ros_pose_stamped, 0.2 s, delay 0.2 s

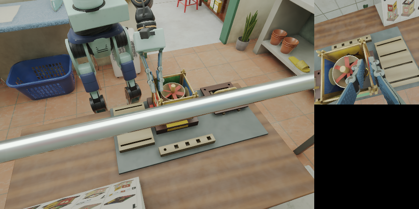R 561 98 977, 60 -11 -79, -18 -98 0, 14. Camera 978 -85 1434, -58 26 -77, 42 91 -1
pose: {position: {x: 0.5612, y: 0.0978, z: 0.9772}, orientation: {x: 0.942, y: -0.086, z: 0.323, w: 0.030}}
gripper: {position: 0.0140}

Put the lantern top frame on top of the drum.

pose: {position: {x: 0.5527, y: 0.1164, z: 1.0184}, orientation: {x: 0.935, y: -0.003, z: 0.355, w: 0.022}}
gripper: {position: 0.0270}
